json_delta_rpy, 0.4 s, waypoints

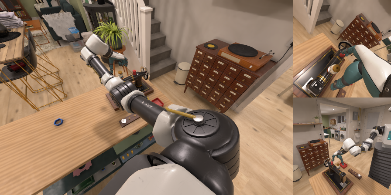R 605 -428 291, 0 0 -100, -1 -100 0, 96, tips 15 -10 124, 24 104 125, 6 105 125, -10 40 66, -21 39 60. Base. Head -49 49. Camera 46 -63 731, 43 -50 -76, -76 -65 0

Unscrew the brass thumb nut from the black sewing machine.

{"arm": {"position": {"x": -0.1, "y": 0.6, "z": -26.8}, "grip": 0.63, "thumb": {"thumb_x": 0.0, "thumb_y": 22.1, "thumb_z": 0.7}, "index": {"index_x": -0.2, "index_y": -18.3, "index_z": 0.3}, "middle": {"middle_x": 0.0, "middle_y": -21.3, "middle_z": 0.0}, "ring": {"ring_x": 0.0, "ring_y": 0.0, "ring_z": -0.8}, "little": {"little_x": 0.7, "little_y": 0.1, "little_z": -0.6}}, "base": {"forward": 0.1, "left": 0.0, "turn_left": 0.0}}
